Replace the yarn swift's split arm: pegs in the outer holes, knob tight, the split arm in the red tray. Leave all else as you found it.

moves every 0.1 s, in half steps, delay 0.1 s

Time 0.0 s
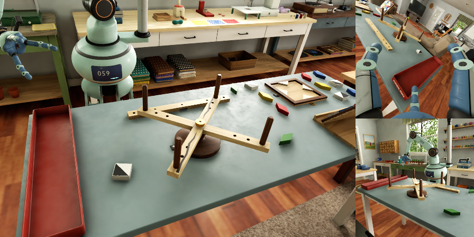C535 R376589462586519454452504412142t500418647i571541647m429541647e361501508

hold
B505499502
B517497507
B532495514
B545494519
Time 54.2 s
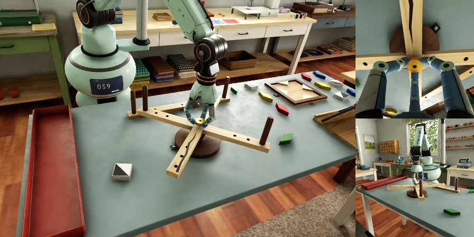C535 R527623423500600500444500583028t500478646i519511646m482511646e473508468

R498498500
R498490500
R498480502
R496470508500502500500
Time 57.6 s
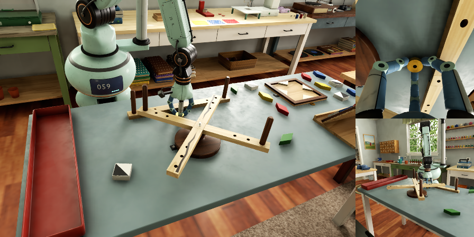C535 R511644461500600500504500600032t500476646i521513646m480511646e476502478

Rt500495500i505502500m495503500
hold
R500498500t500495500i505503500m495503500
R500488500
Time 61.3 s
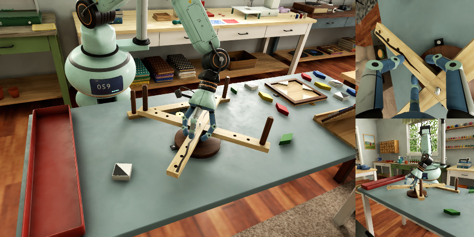C535 R521628409477581446531558575052t500466646i529517646m470517646e483514473

Rt500506500i496497500m505498500
Rt500512500i490494500m510495500
Rt500512500m510494500
Rt500512500i490494500
Rt500501499i496498498m504498498
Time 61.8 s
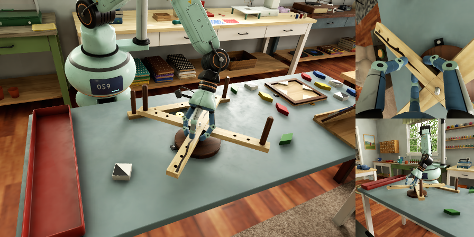C535 R521628409478581446531558575037t500477647i524514647m476514647e483514473

Rt500505496i487493493m513493493
Rt500512492i477488486m524487487
Rt500517490i471485482m530484482
Rt500513493
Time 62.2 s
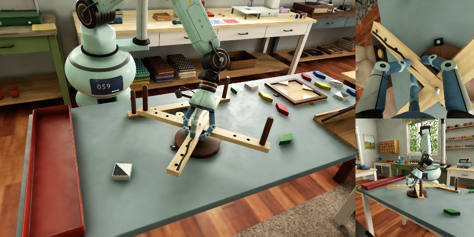C535 R521628409478581446531558575028t500485643i523510646m476511646e483514473

Rt500509496i471486483
Rt500506498i470486482m530487483
Ri470487482
Rm530488482
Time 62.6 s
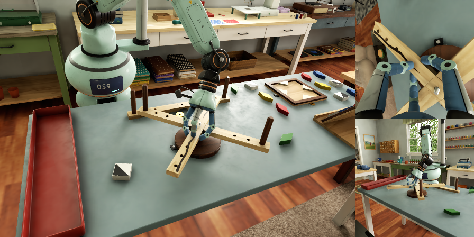C535 R521628409477581446531559575024t500490641i523510646m477510646e483514473

Rt500505497i469488482
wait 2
R500498498t500505498m531489482
R500496500i469489482
R500496500
R500496500i468489481m532490482
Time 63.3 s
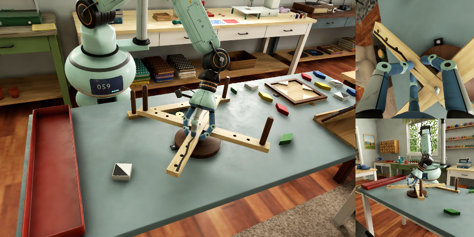C535 R521628409477581446531559575024t500489641i523510645m477510646e483514474

R500496500
R500496500t500504498i468490481
Rm532490481
hold
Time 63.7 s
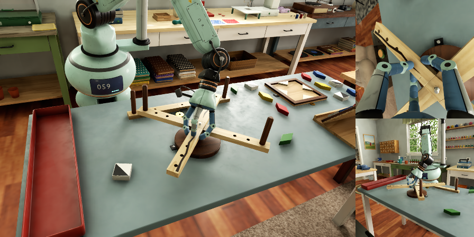C535 R521627409477581446531559575024t500489641i523510645m477510645e483513474

Rt500504499i467490481m533491481
Rt500503499
Ri467490480
hold
R500498500m533491480
R500496500t500502499i466490480
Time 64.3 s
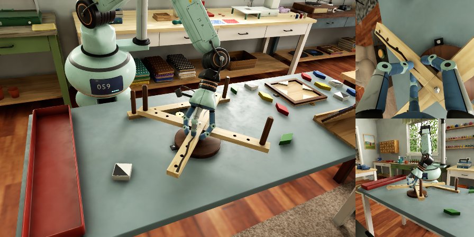C535 R521627409477581446531559575024t500489641i523510645m477510645e483513474

R500492500m534491480
R500488502
R500486502t500501500i466491480
R500486500
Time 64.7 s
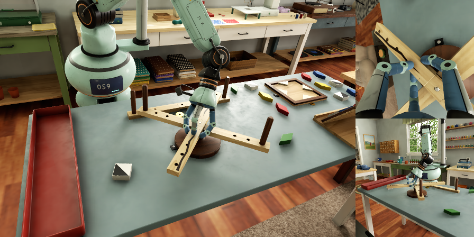C535 R521625409477581446531559575024t500489641i523510645m477510645e482512474

R500488500
R500482500
R500474500t500501500m534492480
R500468500
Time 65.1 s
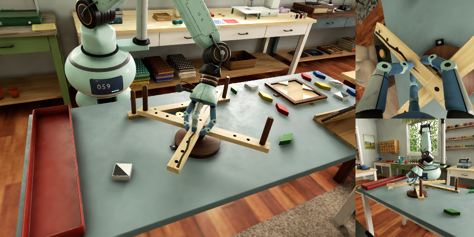C535 R521622409477581446531559575024t500489641i523510645m477510645e482511475

R500468502t500500501
R500478502i466492480
Rt500499501
hold
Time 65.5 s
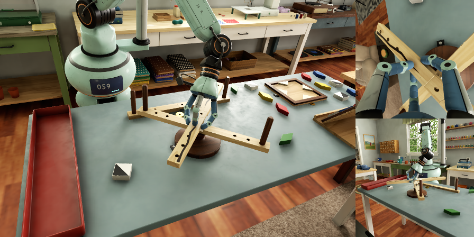C535 R521617409478581446531559575024t500489641i523510645m477510645e480507476

hold
Rm534493480
hold
Rt500498502
hold
R498496500
R496484500
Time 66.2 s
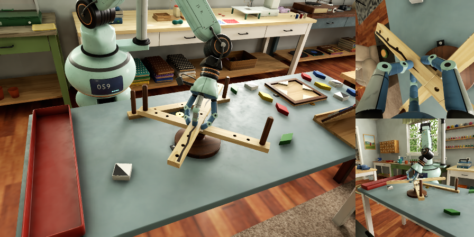C535 R521617409477581446531559575025t500488642i523510645m477510645e480507476

R488470499500504500500i465493480m535493480
R460462498500514500500
R430460496500524500500i466493480
R418468495500536500500m534494480
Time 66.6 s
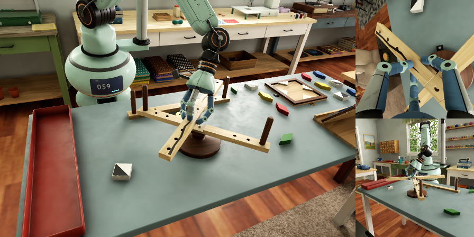C535 R513609409472581448538559571025t500488642i523510645m477510645e474501477

R418478495500544500500t500498501
R422490495500548500500
R424492495500550500500i466494480
R424496495502550500500
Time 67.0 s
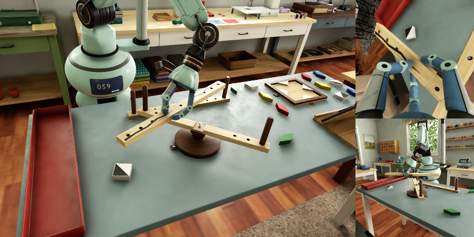C535 R497606408458581458558559556026t500487643i523510645m477510645e470499475

R424498493502550502500
R422500493500550502500
R422500493500550500500
R422500493500550500500
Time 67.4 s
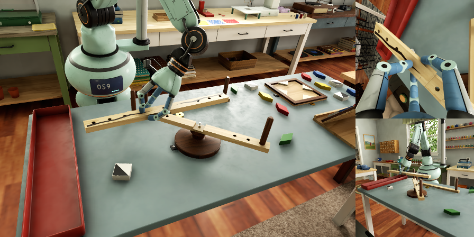C535 R480606407445580477574559532026t500487643i523510645m477510645e466500470

R422502493500550502500
R422504493500550502500i465494480
R424504493500550500500
R422506493500550500500
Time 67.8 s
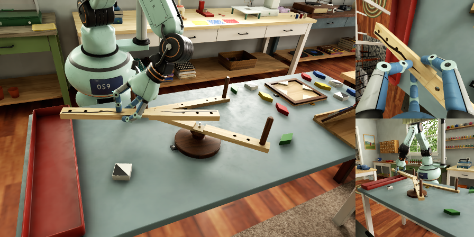C535 R463607406440580499580560502026t500487643i523510645m477510645e460502463

R422506493500550500500
R422508493500548502500
R422508493500548502500
R422510493500548500500
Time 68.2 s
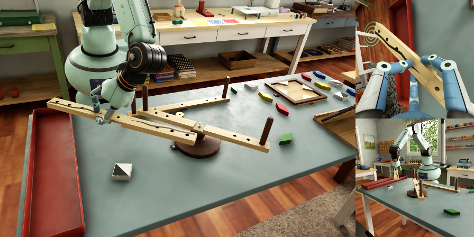C535 R444609405444579524573561469026t500487643i523510645m477510645e450506454

R420510493500550500500
R422512493500548500500
R422514493500548500500
R420518495500548500500t500499501
